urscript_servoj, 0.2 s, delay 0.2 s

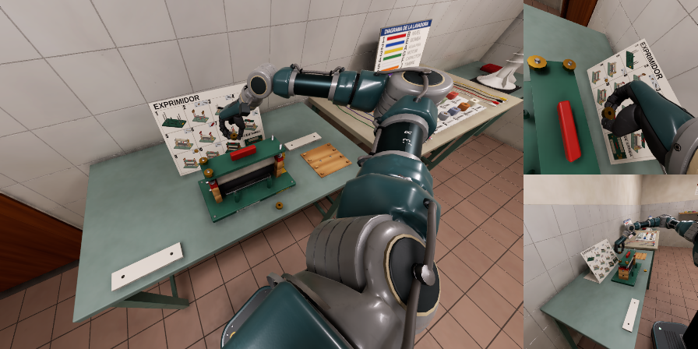R joints 117 77 -120 103 99 -48 -8, 535 -320 206, 1 -1 -100, 87 50 0, 19, tips 16 29 124, 24 63 125, 7 64 125, -10 43 56, -22 42 51. Torso joints 692. Base. Head -43 52. Camera 108 -57 607, 45 -42 -79, -68 -73 0
servoj([2.0372, 1.3391, -2.0858, 1.7917, 1.7267, -0.8434, -0.1359])
rq_move(204)
set_thumb([0.016, 0.029, 0.124])
set_index([0.024, 0.063, 0.125])
set_middle([0.007, 0.064, 0.125])
set_ring([-0.010, 0.043, 0.056])
set_little([-0.022, 0.042, 0.051])
set_torso([0.692])
set_base([0.000, 0.000, 0.0000])
set_head([-0.7507, 0.8997])

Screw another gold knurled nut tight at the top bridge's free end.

servoj([1.9964, 1.4658, -1.9744, 1.5773, 2.1420, -1.1976, -1.0208])
rq_move(243)
set_thumb([0.017, 0.044, 0.119])
set_index([0.022, 0.056, 0.123])
set_middle([0.006, 0.056, 0.122])
set_little([-0.021, 0.041, 0.051])
set_base([0.000, 0.000, -0.0001])
